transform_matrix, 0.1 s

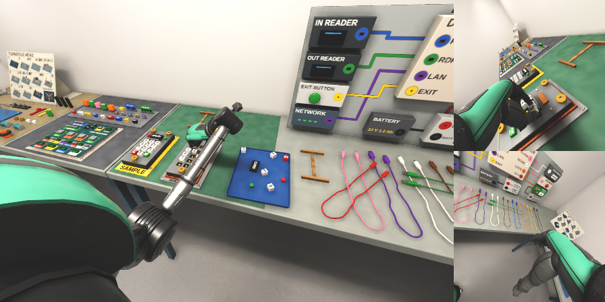R 289 -398 362, -1 1 -100, 94 -34 -1, 96, tips 15 -12 123, 21 106 124, 4 106 125, -13 107 122, -28 104 102. L 503 438 71, 11 22 -97, 9 -97 -21, 5, tips 15 -33 124, 15 -61 125, 7 -45 63, -10 -43 55, -22 -42 51. Base. Camera 97 47 505, 64 43 -64, 54 -84 -3
right matrix: 0.336 0.942 -0.009 0.289 0.942 -0.336 0.007 -0.398 0.003 -0.011 -1.000 0.362; gripper: 0.096; thumb: 0.015 -0.012 0.123; index: 0.021 0.106 0.124; middle: 0.004 0.106 0.125; ring: -0.013 0.107 0.122; little: -0.028 0.104 0.102
left matrix: 0.989 0.095 0.110 0.503 0.069 -0.973 0.220 0.438 0.128 -0.210 -0.969 0.071; gripper: 0.005; thumb: 0.015 -0.033 0.124; index: 0.015 -0.061 0.125; middle: 0.007 -0.045 0.063; ring: -0.010 -0.043 0.055; little: -0.022 -0.042 0.051
base: 0.000 0.000 0.000

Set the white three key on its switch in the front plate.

right matrix: 0.336 0.942 -0.010 0.289 0.942 -0.336 0.007 -0.398 0.003 -0.011 -1.000 0.362
left matrix: 0.990 0.093 0.111 0.503 0.066 -0.973 0.221 0.438 0.128 -0.211 -0.969 0.066; gripper: 0.000; thumb: 0.017 -0.048 0.120; index: 0.017 -0.048 0.121; ring: -0.010 -0.043 0.056
